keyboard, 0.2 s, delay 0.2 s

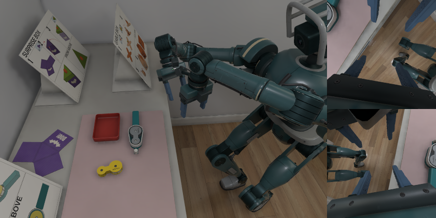R 71 608 679, 29 82 -50, -87 0 -50, 58. L 124 605 594, 0 100 0, 85 0 52, 80. Base. Camera 1580, 1 71 70, 100 -2 0

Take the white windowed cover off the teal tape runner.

B 41 28 -4.1
